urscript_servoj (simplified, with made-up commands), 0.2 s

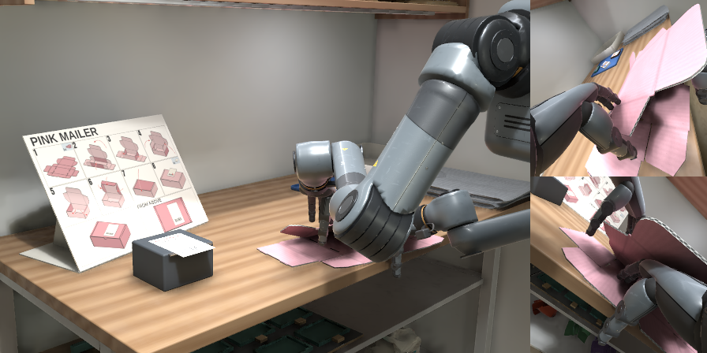R joints 13 20 -73 93 -41 -52 80, 439 91 795, 34 12 -93, 88 32 36, 96, tips 17 -13 122, 29 102 124, 6 107 125, -18 107 121. L joints -6 38 -18 120 41 -54 -9, 490 196 860, 10 -9 -99, -79 60 -13, 84, tips 17 3 124, 28 -97 124, 6 -97 125, -17 -97 121. Torso joints 715. Base. Camera -636 923 1292, 87 -44 -23, -45 -89 1
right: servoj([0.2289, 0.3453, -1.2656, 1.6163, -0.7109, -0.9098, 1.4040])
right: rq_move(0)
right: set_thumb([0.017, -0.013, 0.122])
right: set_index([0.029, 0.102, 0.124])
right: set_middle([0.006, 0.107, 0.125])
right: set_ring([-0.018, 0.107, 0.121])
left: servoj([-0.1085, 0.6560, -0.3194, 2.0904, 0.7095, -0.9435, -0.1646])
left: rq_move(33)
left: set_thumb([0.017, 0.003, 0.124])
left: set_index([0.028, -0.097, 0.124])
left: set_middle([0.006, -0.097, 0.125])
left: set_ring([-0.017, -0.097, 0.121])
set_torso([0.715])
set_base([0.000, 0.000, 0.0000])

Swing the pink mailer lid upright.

right: servoj([0.2380, 0.3382, -1.2666, 1.6072, -0.6467, -0.9192, 1.3655])
right: rq_move(30)
right: set_index([0.028, 0.091, 0.126])
right: set_middle([0.006, 0.098, 0.126])
left: servoj([-0.0419, 0.7046, -0.2597, 2.0637, 0.8459, -1.0277, -0.1589])
left: rq_move(43)
left: set_thumb([0.017, 0.003, 0.123])
left: set_index([0.027, -0.089, 0.126])
set_torso([0.714])
set_base([0.000, 0.000, -0.0002])
